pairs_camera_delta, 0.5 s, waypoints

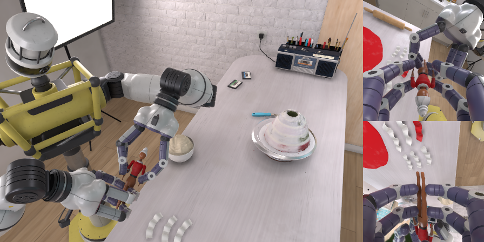R -189 257 901, 56 33 76, -72 -27 64, 14, tips 30 -23 211, 29 16 207, -29 19 208, -29 -24 212. L -157 171 893, -40 91 -9, -91 -40 2, 41, tips 29 33 234, 29 -33 235, -29 -33 235, -29 33 235. Camera 1004, -7 -78 -62

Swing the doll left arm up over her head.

R: position x=+0 y=+0 z=+0 rotation rx=+0.1 ry=+0.1 rz=-0.1 grip=-14 thumb thumb_x=+0 thumb_y=+12 thumb_z=-8 index index_x=+0 index_y=-10 index_z=-3 middle middle_x=+0 middle_y=-13 middle_z=-4 ring ring_x=+0 ring_y=+20 ring_z=-11 | L: position x=-3 y=+6 z=-38 rotation rx=-0.3 ry=-0.1 rz=-0.1 grip=+1 index index_x=+0 index_y=-1 index_z=+0 middle middle_x=+0 middle_y=+0 middle_z=+0 ring ring_x=+0 ring_y=+0 ring_z=+0
